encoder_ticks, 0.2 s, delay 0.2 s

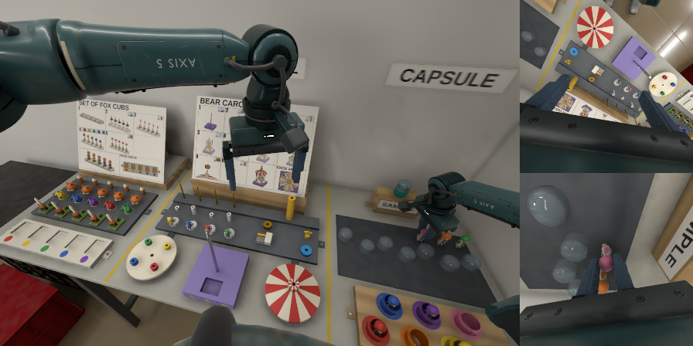R joints 52 67 -78 63 -107 64 -85, 420 -604 48, -3 -23 -97, 100 -8 -1, 22. L joints 111 1 -96 83 -69 87 -100, 409 -77 361, 0 0 -100, 0 100 0, 110. Torso joints 495. Base. Head -10 40. Camera 113 -15 630, 75 -13 -64, -17 -98 0
2645,2815,1159,2759,831,2776,1083,22,3308,2063,957,2995,1266,3042,915,110,495,0,0,2048,1934,2503

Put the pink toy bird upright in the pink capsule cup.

2662,2859,1167,2828,827,2810,1102,17,3308,2063,957,2996,1266,3042,915,110,495,0,0,2048,1933,2503
